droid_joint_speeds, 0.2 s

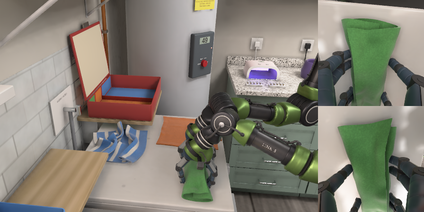R joints -25 5 100 -17 -69 -154, 526 -49 23, 0 0 -100, -100 0 0, 68, tips 0 -44 145, 12 41 147, -12 41 147. L joints -24 5 101 -16 -69 -156, 527 55 23, 0 0 -100, 100 -1 0, 67, tips 0 43 146, 12 -41 147, -12 -42 147. Torso joints 670. Base. Camera 561 791 628, 11 -90 -42, -99 -13 1

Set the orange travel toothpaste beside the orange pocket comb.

[-0.01, -0.02, 0.02, -0.01, -0.01, 0.01, 0.37, 0.000, -0.017, 0.001, 0.000, 0.017, 0.001, 0.000, 0.017, 0.001, -0.01, -0.02, 0.03, -0.01, 0.00, 0.01, 0.37, 0.000, 0.020, 0.001, 0.000, -0.019, 0.001, 0.000, -0.019, 0.001, 0.000, 0.000, 0.000, 0.00]
